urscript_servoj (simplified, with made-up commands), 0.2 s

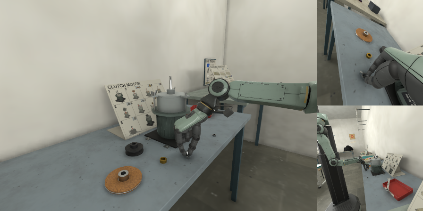R joints -80 3 90 24 -64 -43, 78 496 23, 0 0 -100, -46 89 0, 0, tips 20 46 149, 22 68 150, 8 53 78, -13 50 69. Torso joints 705. Base. Camera -434 366 337, 88 42 -24, 42 -91 -4
servoj([-1.3919, 0.0513, 1.5625, 0.4221, -1.1093, -0.7446])
rq_move(255)
set_thumb([0.020, 0.046, 0.149])
set_index([0.022, 0.068, 0.150])
set_middle([0.008, 0.053, 0.078])
set_ring([-0.013, 0.050, 0.069])
set_torso([0.705])
set_base([0.000, 0.000, 0.0000])

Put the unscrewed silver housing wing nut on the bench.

rq_move(252)
set_thumb([0.020, 0.041, 0.149])
set_index([0.021, 0.073, 0.150])
set_middle([0.008, 0.054, 0.078])
set_ring([-0.013, 0.050, 0.068])
set_base([0.000, 0.000, 0.0003])
